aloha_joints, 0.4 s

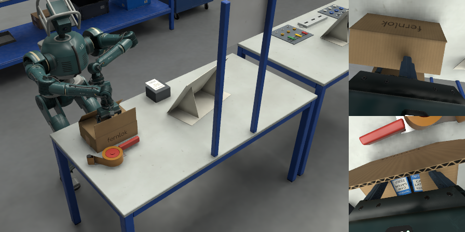R joints 100 20 -105 66 103 -83 -125, 573 -125 109, 1 0 -100, -19 -98 0, 110. L joints 109 7 -101 97 81 -72 78, 474 -70 169, 44 -12 -89, 27 96 0, 0. Torso joints 309. Base. Camera 2009 -1138 1468, -55 58 -60, 73 68 -1
[1.904, 0.129, -1.768, 1.696, 1.410, -1.254, 1.355, 0.00, 1.737, 0.353, -1.832, 1.154, 1.795, -1.447, -2.182, 1.00, 0.309, 0.000, 0.000, 0.000]

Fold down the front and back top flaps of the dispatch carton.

[1.821, 0.093, -1.829, 1.593, 1.342, -1.179, 1.316, 0.00, 1.761, 0.351, -1.809, 1.132, 1.818, -1.491, -2.174, 0.63, 0.307, 0.000, 0.000, 0.000]
